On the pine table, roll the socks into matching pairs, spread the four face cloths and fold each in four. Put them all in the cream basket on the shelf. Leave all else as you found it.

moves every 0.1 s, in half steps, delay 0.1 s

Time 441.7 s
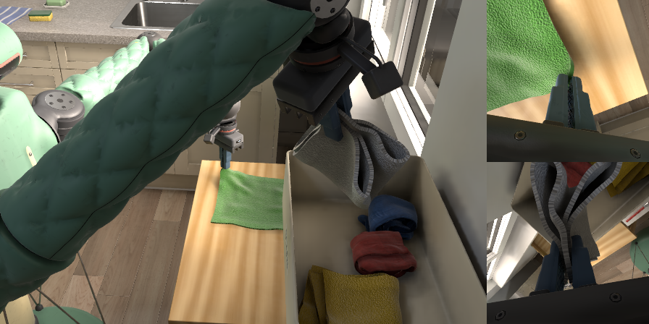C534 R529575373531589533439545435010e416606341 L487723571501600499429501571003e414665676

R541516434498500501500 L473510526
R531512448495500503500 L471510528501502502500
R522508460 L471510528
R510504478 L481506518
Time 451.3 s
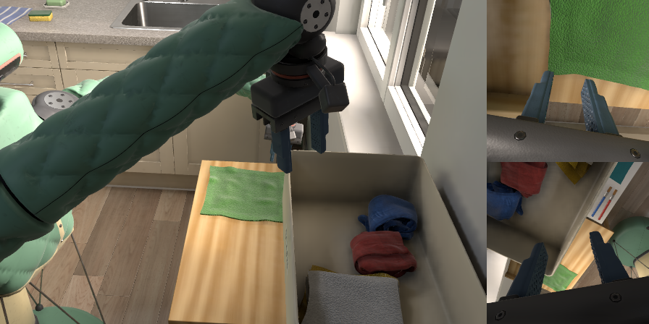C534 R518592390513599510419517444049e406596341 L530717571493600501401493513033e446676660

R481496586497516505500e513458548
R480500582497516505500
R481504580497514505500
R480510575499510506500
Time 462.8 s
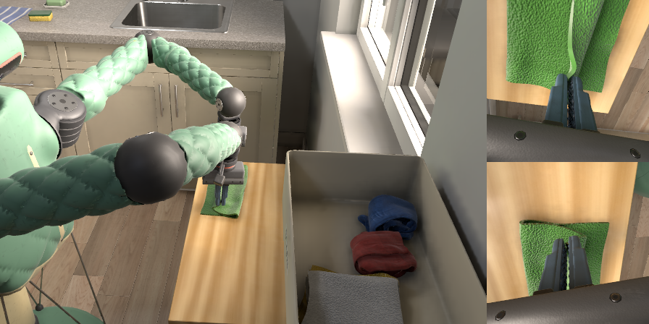C534 R486721524493600500401493488005e459614413 L489722576493600500401493507004e415665675

R533446492 L516454492
R533452492 L518458492
R529460493 L516466494502500500500
R516474494 L510476494
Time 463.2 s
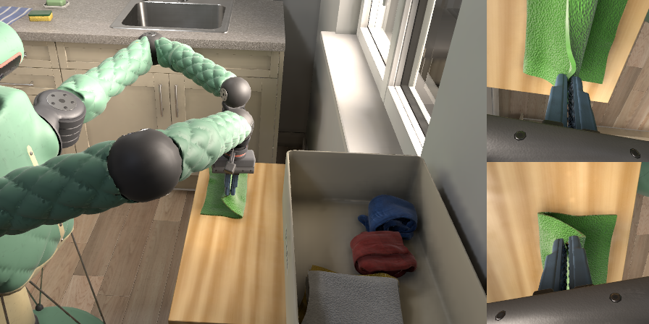C534 R493711523493600500401493489005e457611411 L492714575493600500401493507004e418666674

R505490497
hold
hold
hold
hold
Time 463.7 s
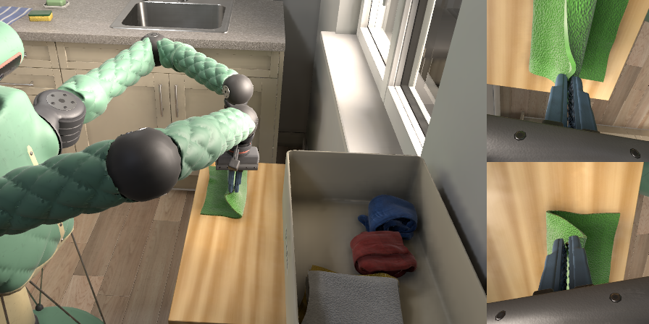C534 R495709523493600500401493489005e457611411 L493712574493600501401493507004e421667673

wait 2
R494502499 L490502500
R488510499 L484508500
R484516500 L477512503
R482522500 L475516502
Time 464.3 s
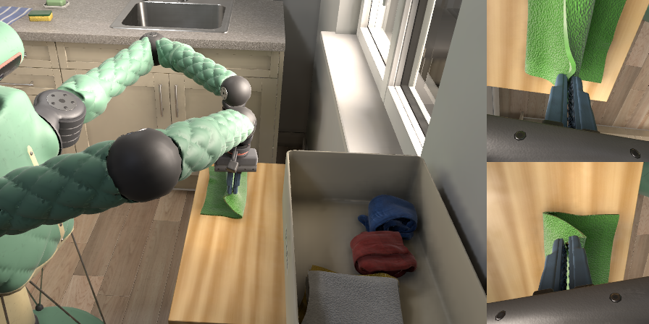C534 R494711523493600500401493489005e457611411 L491714575493600501401493507004e419667674

R479532501 L471528501
R477544501 L469538501
R479548501 L470540503
R484546498e512522511 L475538502e486504505
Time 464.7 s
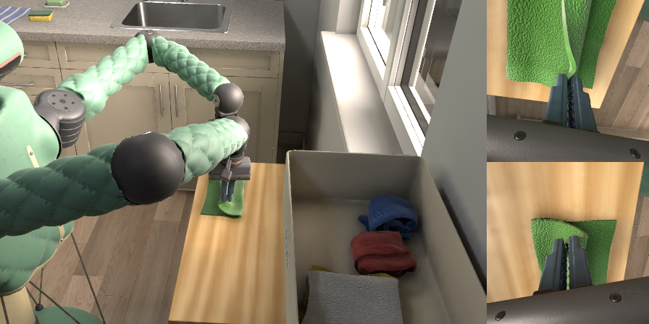C534 R490719523493600500401493488005e458613412 L486720575493600501401493507004e415665675

R488542499e516532512 L482534500
R490532498e514530512 L488526499
R494518499e510522509 L492516500
Re506512508
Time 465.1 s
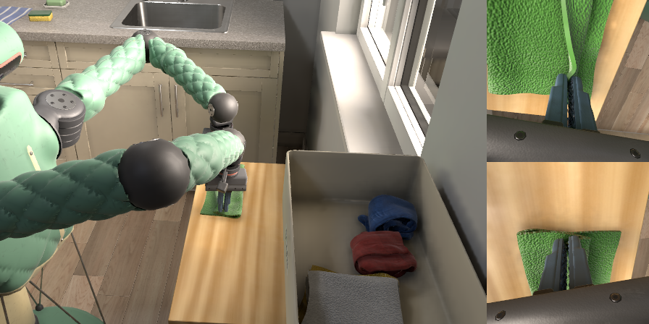C534 R488728523493600500401493489005e460618413 L483728575493600501401493507004e412665676

hold
R499498498
R499498498500500500504 L498496500500500500505
R497496497 L492496500
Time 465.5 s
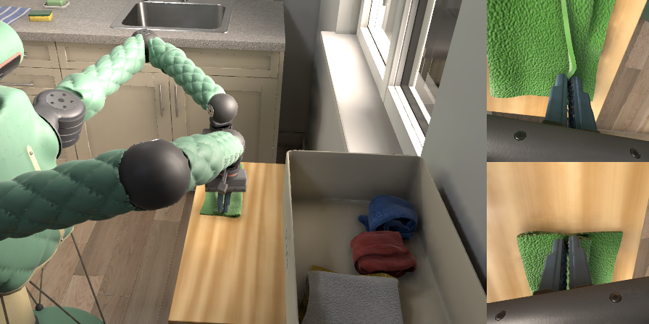C534 R488728523493600500401493489005e460618413 L482728575493600501401493507004e412665676

R494492499500500500513 L487494501500500500512
R492490500 L485490501
R490490500500500500511 L488488499500500500511
R490488498 L488486497
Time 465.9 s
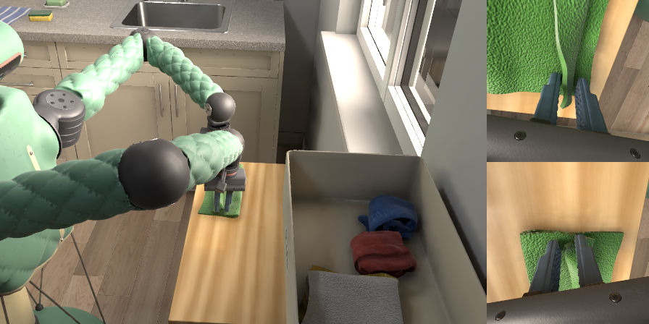C534 R487727523493600500401493488028e460617413 L480727576493600500401493507027e410664677

R490484498500500500507 L490484498500500500507
R490478500 L490478500
R488472499500498498504 L490474500500498500500
R489470495503492495500 L494476501500490500500
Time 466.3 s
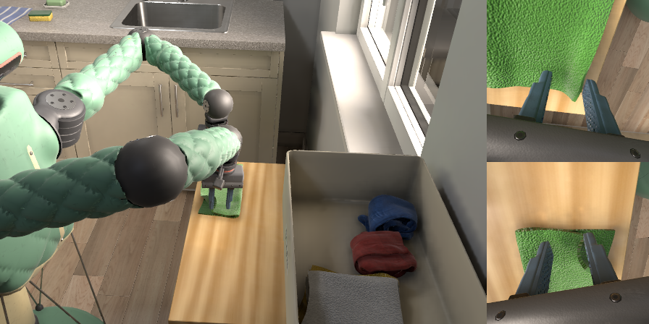C534 R485724523493600500401493488040e459615412 L479724576493600500401493507036e409664677

R491472494509488490504 L500480500502480499503
R490470491512486486500 L504482501502474499500
R488470491510486486500 L504482499500474500500
R491478494506490491500 L502486500500484500500
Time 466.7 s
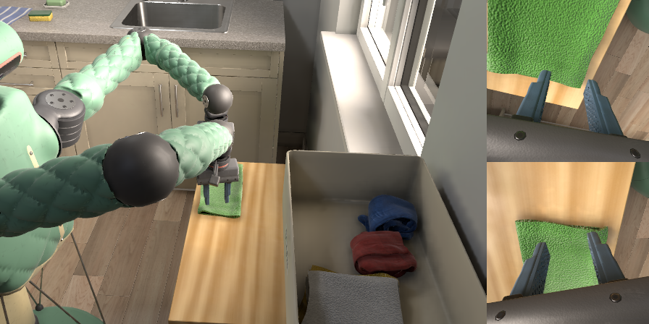C534 R484718522500600506402502480044e456611408 L479720576493600500401493493039e409663677

L498492500500494500500
L498498500
hold
hold
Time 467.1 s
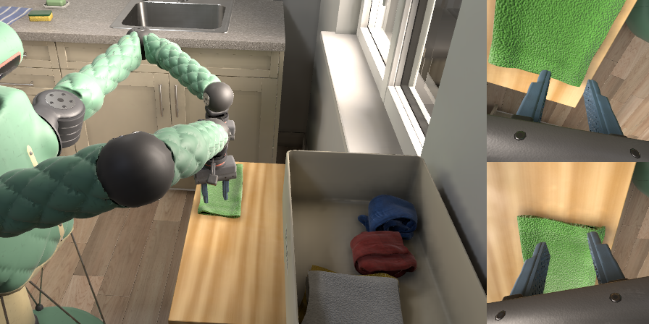C534 R483717522503600508403504477044e455609405 L479719576493600500401493488039e408663677

hold
hold
L497496497
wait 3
R493498494507492489503 L500496500500484500500
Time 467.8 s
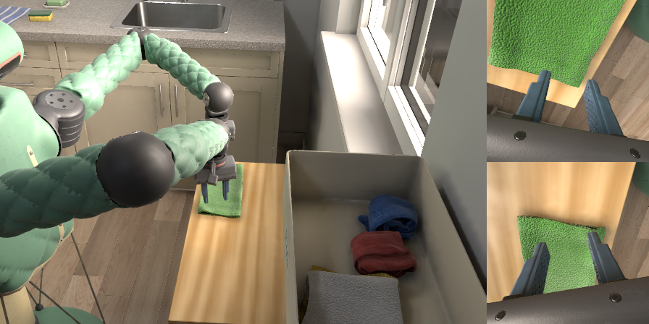C534 R483717522502600508403504477044e455609405 L479719576493600500401493488039e408663677

R486500488513486479506 L502498499500468500500
R479500485516482475500 L504498499500462500500
R475500484516482475503 L506498499500462500500
R474500481514482475500 L508498502500462500500
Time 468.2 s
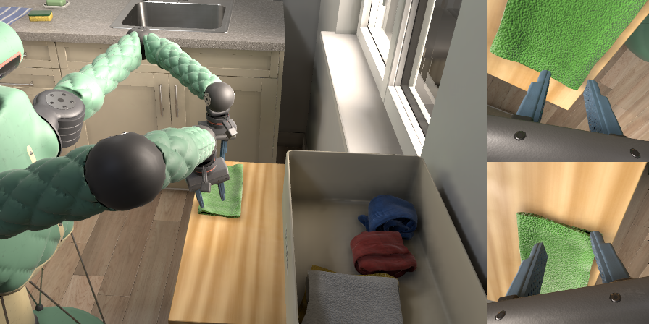C534 R480717519515597517407520468053e452607400 L480720576493600498406493467039e408663677

R472500481514482475503 L508500502500462500500
R468500478516480477500 L508500502500462500500
R465502475516480477503 L508498500500462500500
R461502474516480475500e496538439 L508498500500462500500
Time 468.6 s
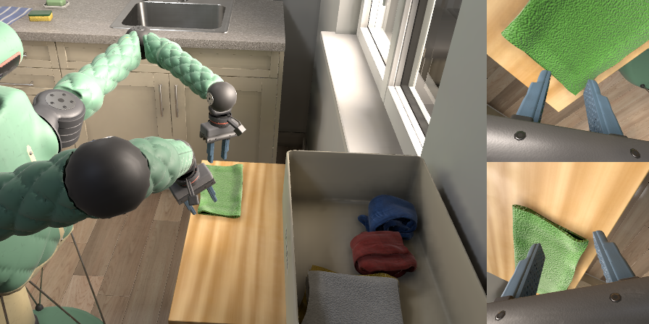C534 R474718515528591531417539459059e448604391 L482720577493600496419492443039e408662677

R461502476516482475503e509590412 L508500500500462498500
R463502476516482477500e512622400 L510500502500462498500
R465502475516482475503e505620404 L510500500500462500500
R464498477516480475500e495616412 L508498502500462500500
